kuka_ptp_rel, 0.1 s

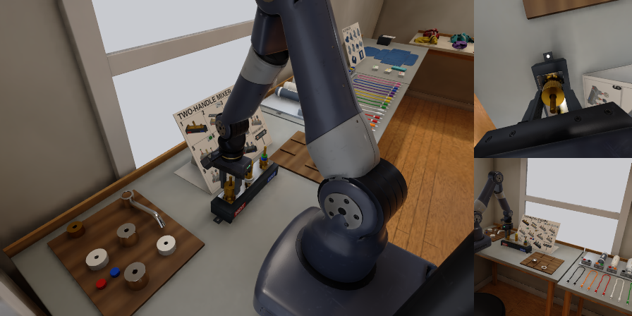R joints 13 41 111 0 28 72, 397 -77 99, 0 0 -100, 100 8 0, 39. Torso joints 584. Base. Camera 56 388 655, 45 -65 -61, -81 -59 3

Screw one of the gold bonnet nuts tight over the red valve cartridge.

PTP_REL {A1 -0.02, A2 0.00, A3 0.01, A4 -0.03, A5 -0.03, A6 0.05}
GRIP(52.1)
